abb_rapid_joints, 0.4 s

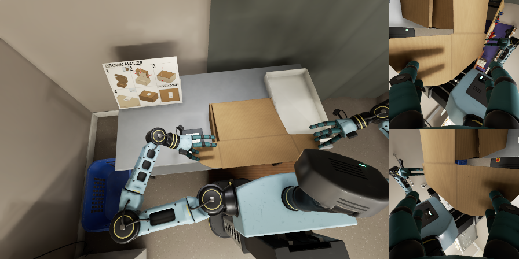R joints 79 109 -81 124 -30 84 -72, 280 -269 294, -14 83 -53, -22 -55 -81, 112, tips 19 -66 131, 19 66 131, -19 66 131, -19 -67 131. L joints 88 106 -88 129 -32 79 -65, 281 230 294, -15 -83 -53, 22 -55 80, 112, tips 19 66 131, 19 -66 132, -19 -66 131, -19 66 132. Torso joints 722. Base. Camera 72 272 1060, 37 -1 -93, -10 -99 -3
T_ROB_R: MoveAbsJ [79.4,108.8,-81.3,123.7,-29.9,83.8,-71.6], vmax, fine, tool0;
T_ROB_R: g_MoveTo 111.7;
T_ROB_R: Set_thumb [18.6,-66.0,131.1];
T_ROB_R: Set_index [18.6,65.8,130.7];
T_ROB_R: Set_middle [-18.6,65.9,131.2];
T_ROB_R: Set_ring [-18.6,-66.5,131.3];
T_ROB_L: MoveAbsJ [87.6,105.8,-87.6,129.0,-32.3,78.8,-65.1], vmax, fine, tool0;
T_ROB_L: g_MoveTo 111.7;
T_ROB_L: Set_thumb [18.5,66.4,131.5];
T_ROB_L: Set_index [18.6,-65.9,131.6];
T_ROB_L: Set_middle [-18.6,-65.7,131.4];
T_ROB_L: Set_ring [-18.6,65.6,131.7];
Set_torso [722.4];
Set_base [0.0,0.0,0.0];

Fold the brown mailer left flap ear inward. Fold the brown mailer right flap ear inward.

T_ROB_R: MoveAbsJ [74.9,110.1,-93.6,124.4,-36.3,76.1,-84.4], vmax, fine, tool0;
T_ROB_R: Set_thumb [18.6,-65.8,131.2];
T_ROB_R: Set_index [18.6,66.7,130.6];
T_ROB_R: Set_middle [-18.6,66.1,131.1];
T_ROB_R: Set_ring [-18.6,-65.7,131.2];
T_ROB_L: MoveAbsJ [82.2,108.0,-99.6,130.0,-39.3,71.4,-78.1], vmax, fine, tool0;
T_ROB_L: Set_thumb [18.5,66.3,131.3];
T_ROB_L: Set_index [18.6,-66.5,131.2];
T_ROB_L: Set_middle [-18.6,-66.0,131.4];
T_ROB_L: Set_ring [-18.6,65.9,131.0];
Set_torso [721.5];
Set_base [0.0,-0.1,0.0];
